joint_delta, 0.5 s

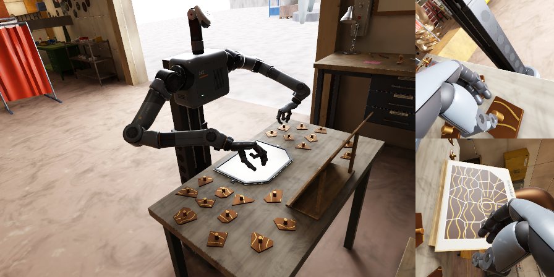R joints -4 54 -28 126 15 -25 -12, 543 -185 187, 70 -7 -71, 39 87 30, 26, tips 17 26 123, 25 69 125, 6 68 125, -13 40 67. L joints -21 71 -1 98 105 -93 -124, 266 473 54, -3 -6 -100, 50 86 -7, 26, tips 17 -26 124, 25 -68 125, 6 -68 124, -13 -40 67. Torso joints 790. Base. Camera 1073 -907 802, -66 58 -47, 70 71 -10

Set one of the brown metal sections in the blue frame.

R588625424428906412583500t500500500i500500500m500499500r500500499 L500500500500500500499501t500500500i500500500m500500500r500500500 B500500500
